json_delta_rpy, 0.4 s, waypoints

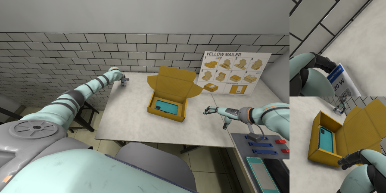R 377 -237 1005, 0 0 -100, 58 82 0, 81, tips 13 -10 103, 18 89 104, 3 89 105. L 593 392 866, 0 0 -100, -94 -33 0, 68, tips 13 -1 104, 18 -81 106, 3 -81 105. Base. Head 18 51. Camera 86 24 1459, 56 20 -80, 32 -95 -1

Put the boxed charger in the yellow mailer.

{"right": {"position": {"x": -0.1, "y": -0.1, "z": 0.0}, "thumb": {"thumb_x": 0.1, "thumb_y": -0.1, "thumb_z": 0.3}, "index": {"index_x": 0.2, "index_y": 0.7, "index_z": 0.1}, "middle": {"middle_x": 0.0, "middle_y": 0.2, "middle_z": 0.0}}, "left": {"position": {"x": -6.8, "y": -6.4, "z": 33.9}, "rotation": {"roll": 0.0, "pitch": 0.0, "yaw": -2.0}, "grip": 0.65, "thumb": {"thumb_x": 0.1, "thumb_y": -12.8, "thumb_z": 0.2}, "index": {"index_x": -0.1, "index_y": 7.3, "index_z": 1.0}, "middle": {"middle_x": 0.0, "middle_y": 6.4, "middle_z": 0.0}}, "base": {"forward": 0.0, "left": 0.1, "turn_left": 0.0}, "head": {"pan": -0.1, "tilt": 0.0}}
